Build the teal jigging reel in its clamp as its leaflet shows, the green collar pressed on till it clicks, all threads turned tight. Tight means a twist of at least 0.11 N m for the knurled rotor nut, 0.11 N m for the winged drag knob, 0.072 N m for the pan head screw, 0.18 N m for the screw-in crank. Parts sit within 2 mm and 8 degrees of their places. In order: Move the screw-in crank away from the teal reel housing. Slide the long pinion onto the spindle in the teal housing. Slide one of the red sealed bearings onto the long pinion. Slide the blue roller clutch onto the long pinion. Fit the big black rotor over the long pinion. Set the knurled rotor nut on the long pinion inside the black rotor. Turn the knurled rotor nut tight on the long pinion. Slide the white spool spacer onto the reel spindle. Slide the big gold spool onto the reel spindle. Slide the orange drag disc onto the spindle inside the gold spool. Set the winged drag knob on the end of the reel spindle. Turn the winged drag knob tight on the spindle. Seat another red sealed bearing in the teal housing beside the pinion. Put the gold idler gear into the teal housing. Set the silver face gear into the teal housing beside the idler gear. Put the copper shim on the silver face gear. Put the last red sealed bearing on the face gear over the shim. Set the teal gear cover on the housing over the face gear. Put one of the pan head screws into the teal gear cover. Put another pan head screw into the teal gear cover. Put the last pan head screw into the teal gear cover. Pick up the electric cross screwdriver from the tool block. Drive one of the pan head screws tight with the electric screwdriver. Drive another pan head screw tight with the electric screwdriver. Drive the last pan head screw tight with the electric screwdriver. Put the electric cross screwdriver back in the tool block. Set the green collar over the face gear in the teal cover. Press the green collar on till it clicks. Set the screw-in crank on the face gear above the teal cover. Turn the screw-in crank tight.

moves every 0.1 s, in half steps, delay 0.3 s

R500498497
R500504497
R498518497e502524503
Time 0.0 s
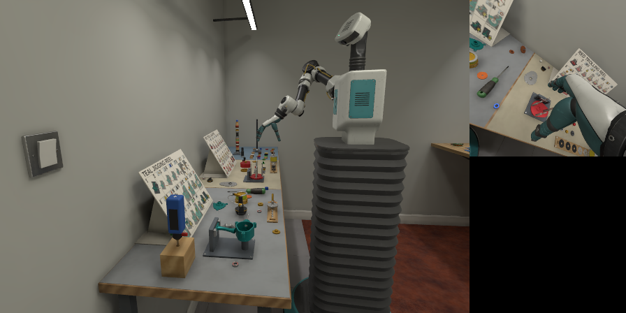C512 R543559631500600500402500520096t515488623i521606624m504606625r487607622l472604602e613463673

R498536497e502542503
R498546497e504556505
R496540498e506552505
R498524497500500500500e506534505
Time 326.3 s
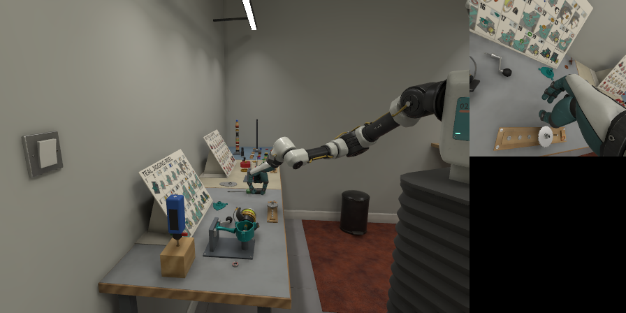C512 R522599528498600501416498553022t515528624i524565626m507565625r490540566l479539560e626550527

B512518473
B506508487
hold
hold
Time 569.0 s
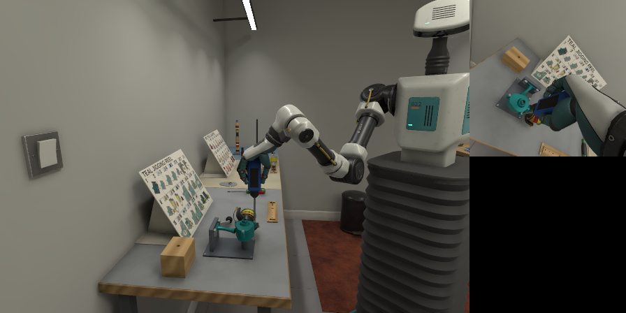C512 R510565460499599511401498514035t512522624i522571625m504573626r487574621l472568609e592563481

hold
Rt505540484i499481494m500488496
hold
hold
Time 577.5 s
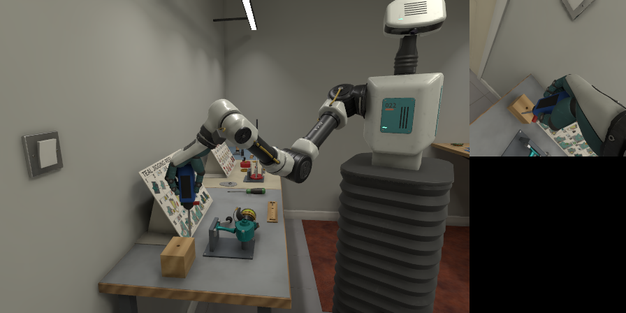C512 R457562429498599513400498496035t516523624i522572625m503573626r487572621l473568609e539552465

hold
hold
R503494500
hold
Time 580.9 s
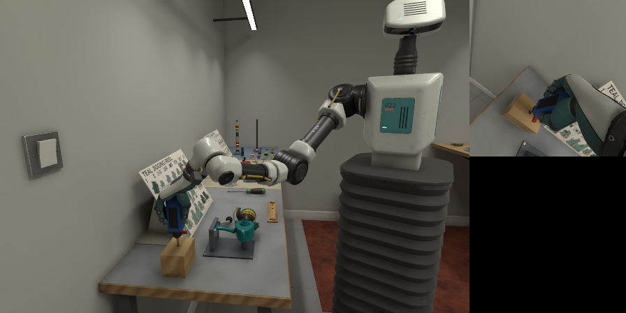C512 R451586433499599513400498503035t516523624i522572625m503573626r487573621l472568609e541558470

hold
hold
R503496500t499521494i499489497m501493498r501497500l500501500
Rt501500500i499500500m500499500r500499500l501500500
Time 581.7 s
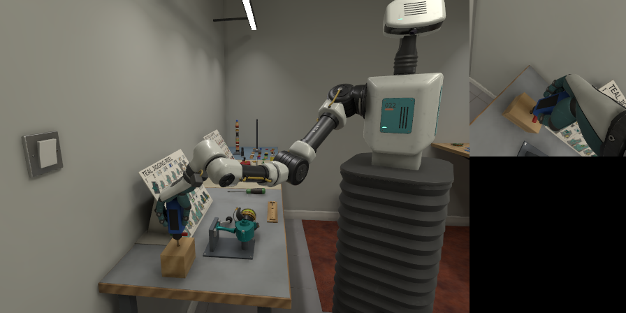C512 R451587433498599513400498503039t515520624i522574626m503574626r487574622l472568609e541558470

Rt500491500i499507500m501506500r500506500
R504496502t500497500m501501500
R504486502t500501500i500498500
R504466502
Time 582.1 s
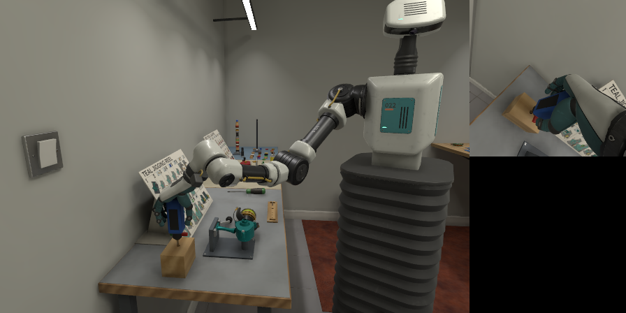C512 R451587433498599513400498503063t515508624i521586625m504586625r487585622l472585609e541558470

R503444500
R503428500t500501501
R503420500
R503414500
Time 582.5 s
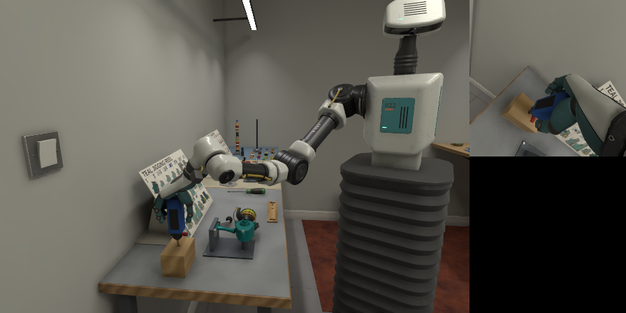C512 R451581433498599513400498503061t515508624i521584625m504585625r487585622l472586609e540556469

R503422500
R503438500
R503460500
R503480500
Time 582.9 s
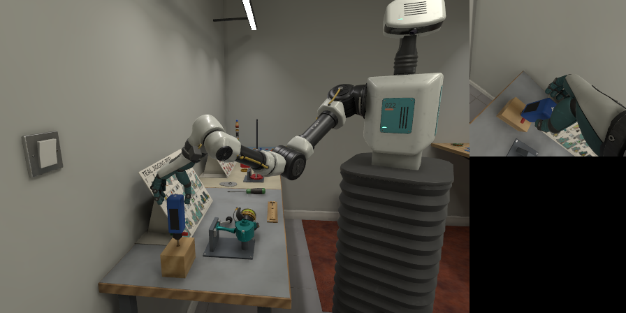C512 R451566433498599513400498503060t515509625i521584625m504585625r487585622l472586609e537551467

hold
R504496502
hold
hold
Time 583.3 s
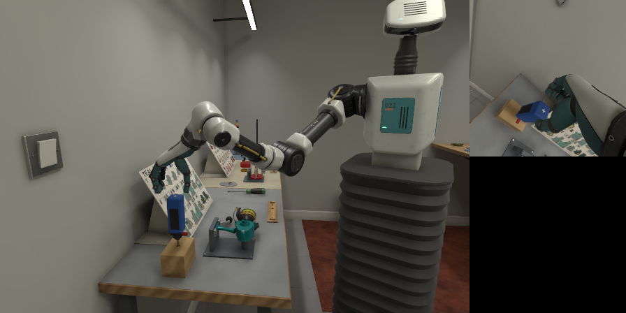C512 R451562433498599513400498503060t515509625i521584625m504585625r487585622l472586609e536549466

Rt500498500i499503501m500495498r500499500
Rt500491500i497510501m500481489r501484495l501493501
Rt500484500i495517500m501464470r502462477l504470495
Rt500482499i495516498m502467457r502460458l507454473
Rt500488498i497510498m502482464r501476456l505465457
Rr501494471l502486463
Rm500500493l500499479
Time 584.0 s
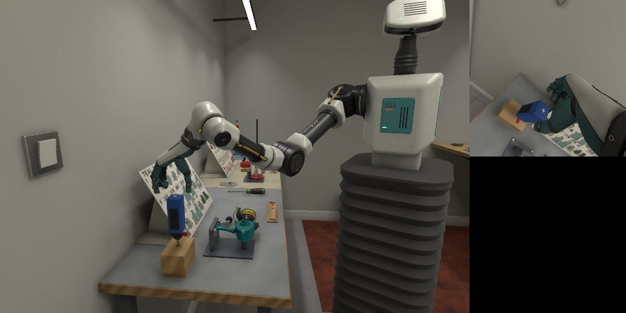C512 R451562433498599513400498503065t515496625i517599626m505553603r489554606l475563607e536549466

Rm500500498r500500495l501500494
R504500505t500505501i499495501l500501496
R507520535498490497500t500515501i499488501
R513542569494480495500t500515499i500489500
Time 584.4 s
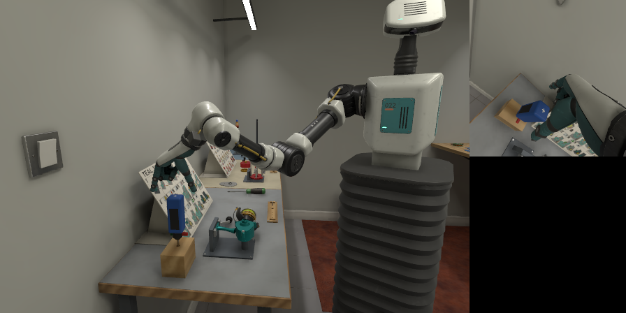C512 R451562433498599513400498503071t515488623i515604624m506544575r490540568l478538563e536549466

R518552592494472495500t500512495i500493498
R525552594494470495500t500510489i500491488
R533550588495466494500t501511484i501488482
R541546579495466494500t501512487i501490485
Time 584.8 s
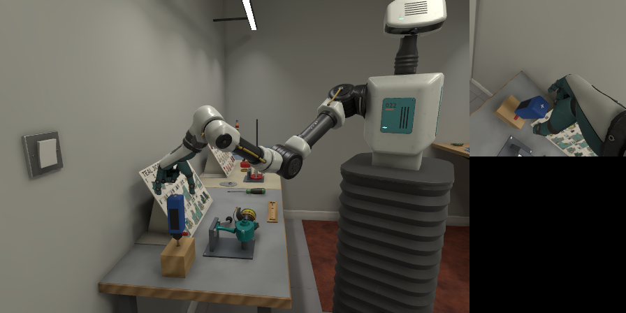C512 R452568441500599510400500495049t515503623i515591626m506544574r490540566l478539560e536558481

R538534559496472495500t500505493i501493493
R529520538499480496500t500503498i501497499
R516508518t500503499i500498499l501500499
Rt501509498i501493498m500500497r500501498l501500498
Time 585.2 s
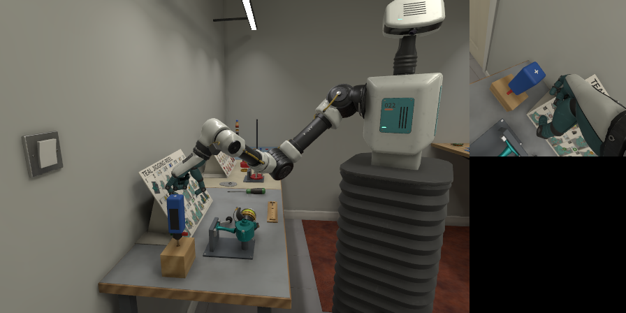C512 R458578458501600508404503473027t516518607i516577608m506544574r490540566l478539560e536562513

Rt500502500i500497500m500500499r500500499l501500499
R502498499t500506499i501492498m500500498r500501498l500500498
Rt500497501i500503501m500500502r500500501l500500501
Ri499504501 B499499499
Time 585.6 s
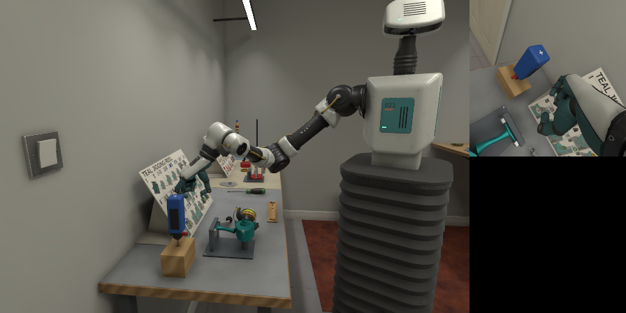C512 R461580462502600507406504467018t517524605i517571606m506544573r490540565l479539559e536561520

R503496500 B497496495
B493492490
B489488484
B485484478
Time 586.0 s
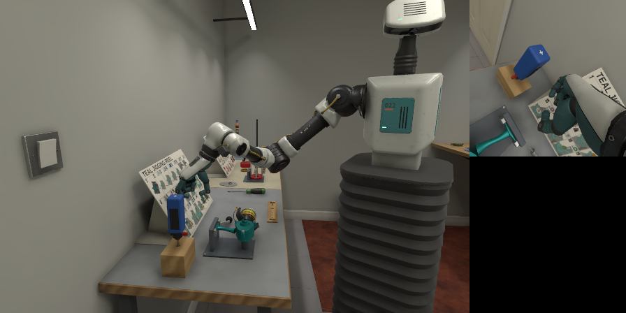C512 R461580462502600508406505467021t517522606i517572607m506543574r490540566l479539560e536561521

B482480473
B480477470
B477475466
B474473462
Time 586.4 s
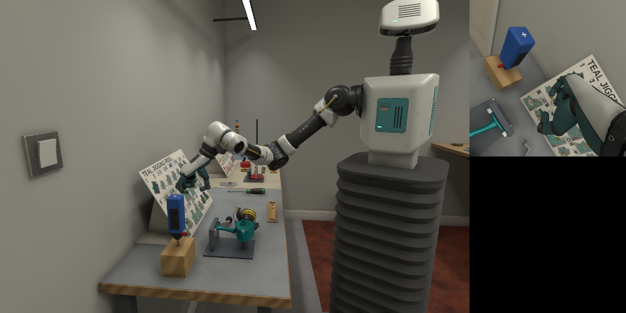C512 R459580479503600508404505472022t517521606i517573607m506544575r490540566l479539560e537560536

B472471460
B471469457
B470468456
B469468456
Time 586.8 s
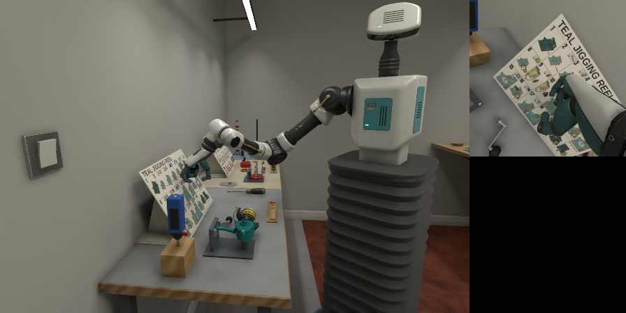C512 R457580513503600507402505483022t517521606i517573607m506544575r490540566l479539560e542560562

B469467456
B470468456
B472470458
B473471460
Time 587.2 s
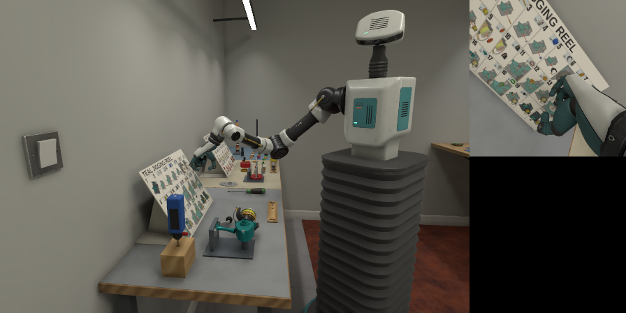C512 R461580555504600507400505496022t517521606i517573607m506544575r490540566l479539560e551560592

B475473463
B477476466
B480479471
B483482476
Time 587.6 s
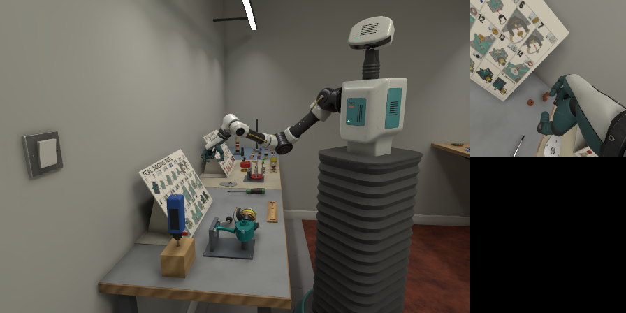C512 R470580594505600506400504508022t517521606i517573607m506544575r490540566l479539560e563561618

B487485480
B491489485
B494493491
B497497496
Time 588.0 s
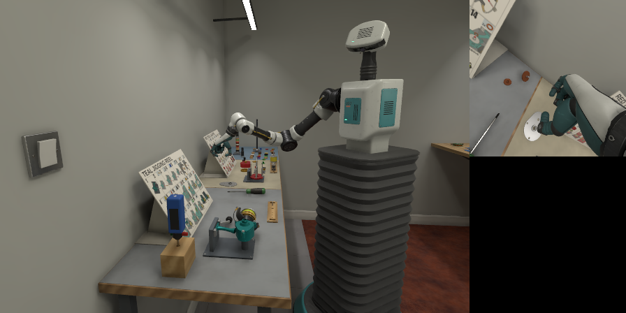C512 R478580619505600505401504517022t517521606i517573607m506544575r490540566l479539560e572561634

B499497497
B499493493
B498487487
B497481481
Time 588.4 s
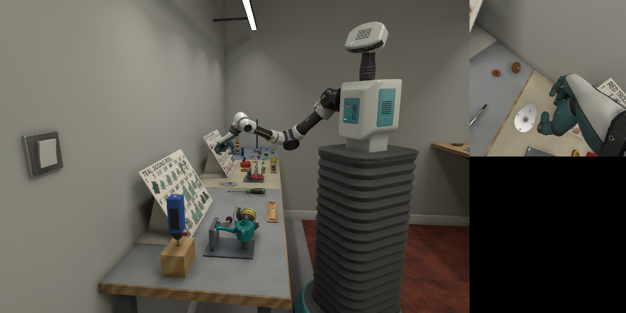C512 R481580626506600505402504519022t517521606i517573607m506544575r490540566l479539560e575561638

B495475476
B494470472
B493467467
B492464464
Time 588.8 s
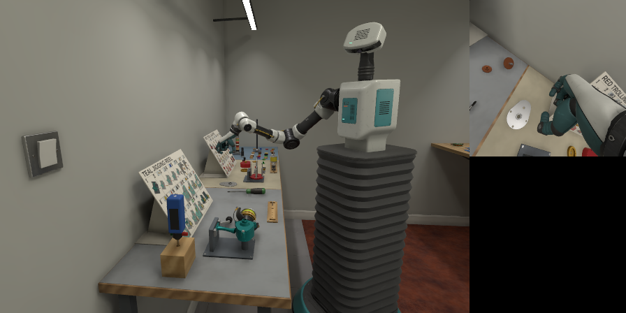C512 R483580639506600505403505523022t517521606i517573607m506544575r490540566l479539560e578560650

B491461461
B491458459
B490457457
B490455456
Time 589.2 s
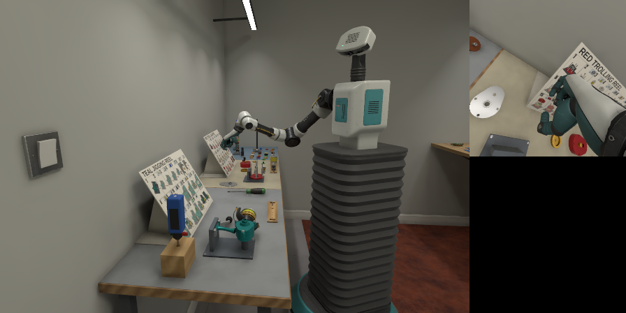C512 R490580669506600505406505533022t517521606i517573607m506544575r490540566l479539560e586560671

B490453458
B490453458
B490455456
R522490506 B490459458
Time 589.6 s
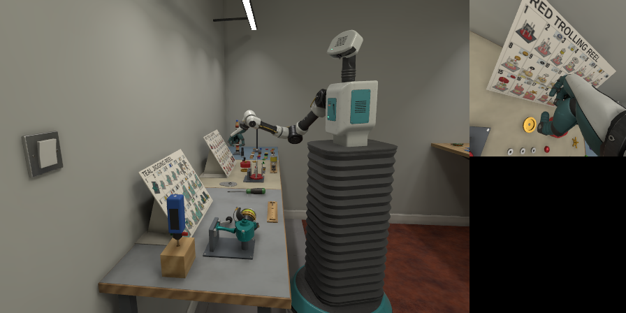C512 R500581705508600504411505545022t517521606i517573607m506544575r490540566l479539560e602559699

R510494500 B491463461
R505496496 B492467464
B494470468
R509498505 B495474473
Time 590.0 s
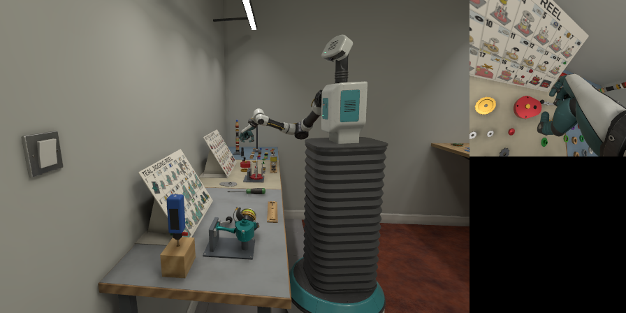C512 R522580742508600502417505555022t517521606i517573607m506544575r490540566l479539560e620557723

B496478478
B497483483
B498488488
B498493493
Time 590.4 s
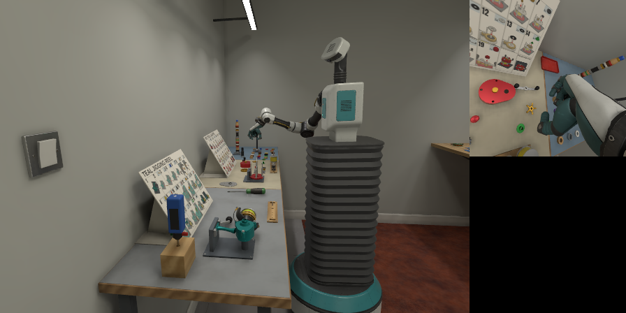C512 R536580764508600502422505563022t517521606i517573607m506544575r490540566l479539560e633557736

hold
hold
hold
hold
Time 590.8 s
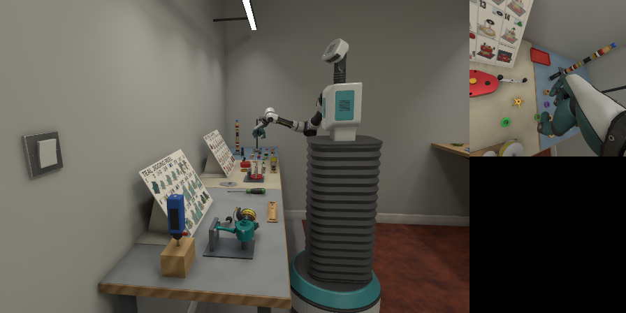C512 R543580772508600502424505565022t517521606i517573607m506544575r490540566l479539560e636557740

hold
hold
R512498503
hold
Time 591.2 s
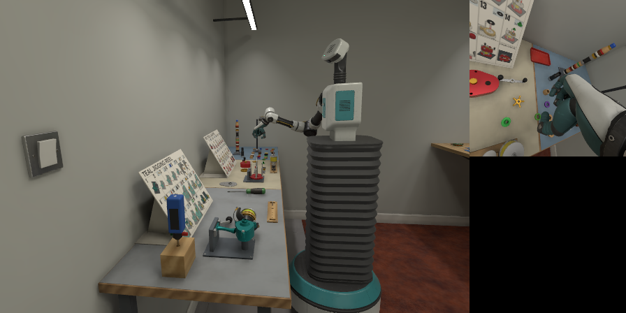C512 R542580772508600502424505565022t517521606i517573607m506544575r490540566l479539560e636557740

hold
hold
R511526524498488501500
R514552547496472501500
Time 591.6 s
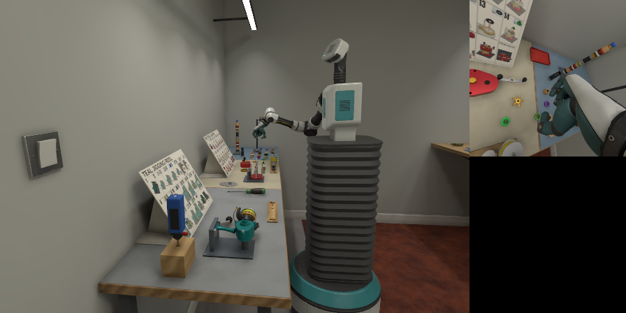C512 R543580772508600502424505565022t517521606i517573607m506544575r490540566l479539560e637557740

R521572560496464501500
R526572560495462504500
R533574556496464505500
R539572553498464507500
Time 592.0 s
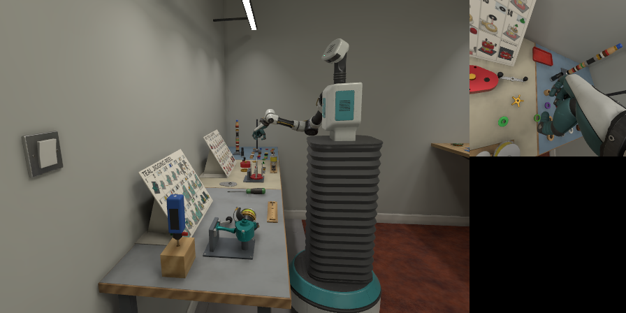C512 R543586777508600500417507556022t517521606i517573607m506544575r490540566l479539560e641553743

R547574547499464508500
R551570544500466510500
R546556533501474512500
R536538520502482509500
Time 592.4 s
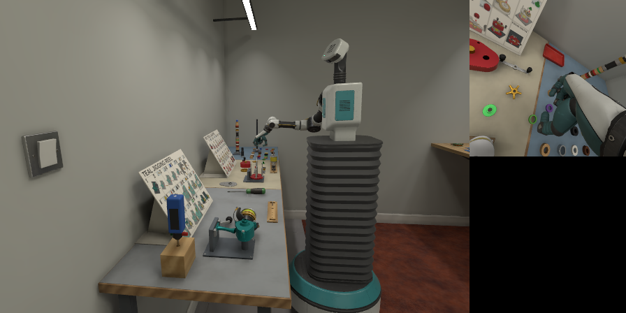C512 R547602788506600499406506532022t517521606i517573607m506544575r490540566l479539560e646549746

R525516509
hold
R510496500
hold
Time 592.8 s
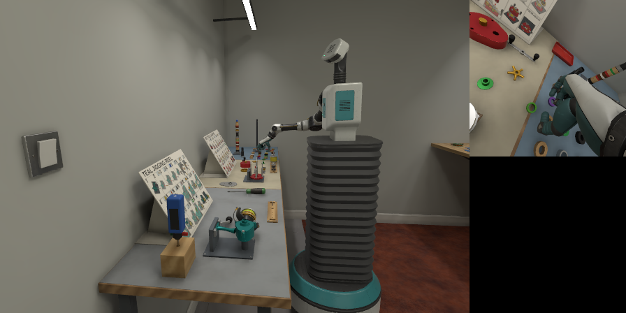C512 R554612794500600499401500516022t517521606i517573607m506544575r490540566l479539560e647548747

R510496500
R508510494
R504536482504500502500
R500552477
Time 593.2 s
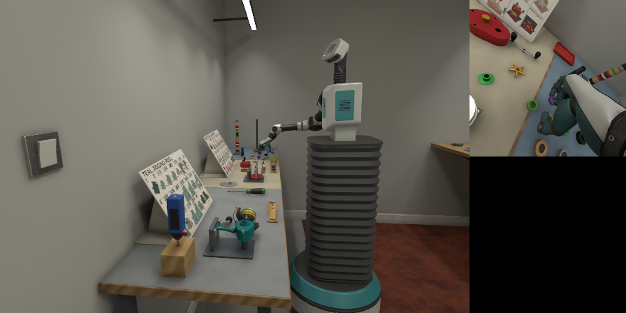C512 R554613794500600499401500515022t517521606i517573607m506544575r490540566l479539560e647548746

R501546482
R505532491
R508526494
R508518497
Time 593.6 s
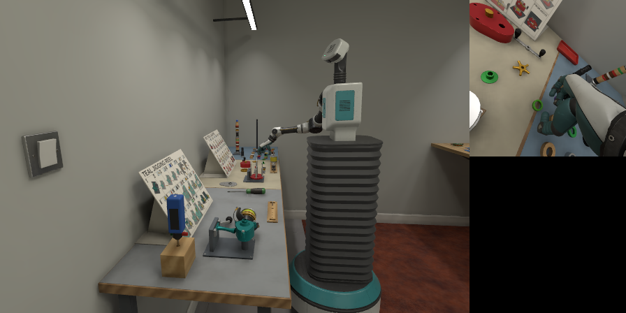C512 R553620791500600500401500515022t517521606i517573607m506544575r490540566l479539560e645555742

hold
hold
hold
hold
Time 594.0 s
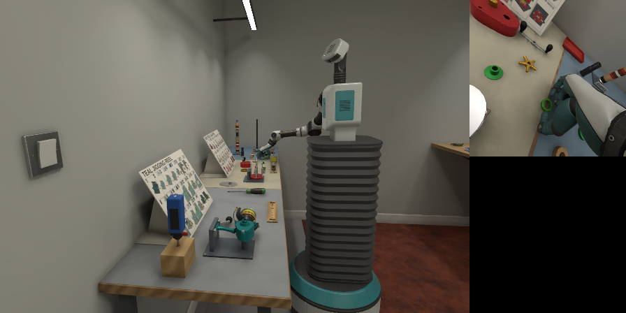C512 R553626790500600500401500515022t517521606i517573607m506544575r490540566l479539560e643557740

hold
R508498501
hold
R508498501
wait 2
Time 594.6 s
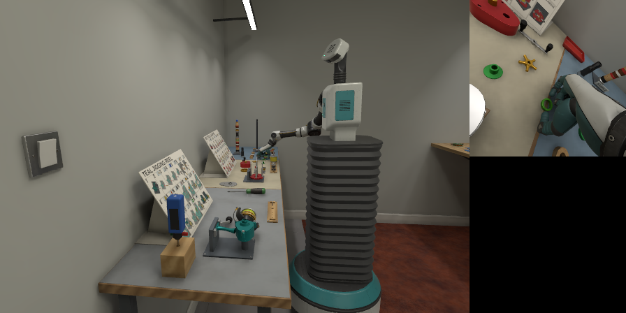C512 R553626790500600500401500515022t517521606i517573607m506544575r490540566l479539560e643557740

hold
R509498498
R509500498
hold
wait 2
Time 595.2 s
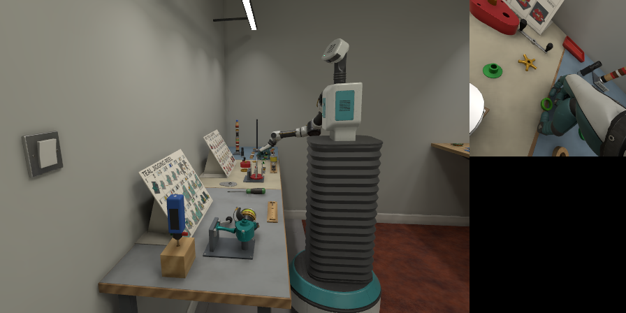C512 R553626791500600500401500515022t517521606i517573607m506544575r490540566l479539560e643557740

Rt501505500i501495500
hold
Rt500504500i500495500
Rt500502500i500495500
hold
Rt500502500i500495500
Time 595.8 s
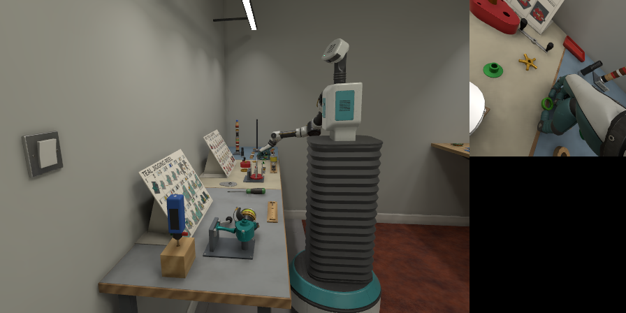C512 R553627791500600500401500515016t517525606i517568607m506544575r490540566l479539560e643557740

Rt500499500i500499500
Rt500502499i501498499m500500498r500500498l500500499
Rt500505498i501496497m500500497r500500497l500500497
Rm500500497r500500497l501500497
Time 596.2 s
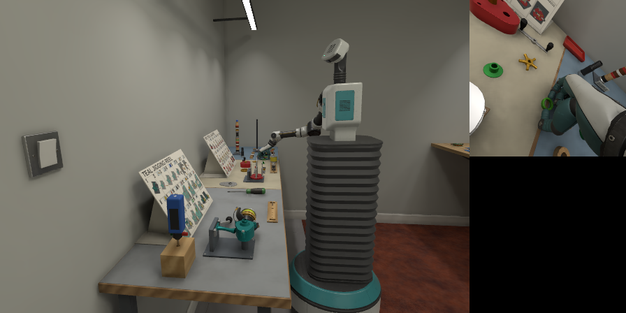C512 R553627791500600500401500515013t517526607i517565608m506544575r490540566l479539560e643557740

Rt501506498i501493498m500500497r500500497
Rm500500497r500500497l501501498
Rm500500497r500500497l501500498
R509498498t500505498m500500497r500500497l500500498
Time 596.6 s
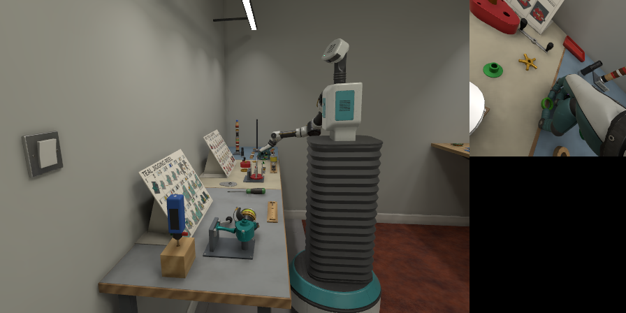C512 R553627791500600500401500515012t517528606i518565607m506544571r490540563l479539557e643557740

hold
Rm500500497r500501497l500500498
hold
R509494498m500500497l500501498
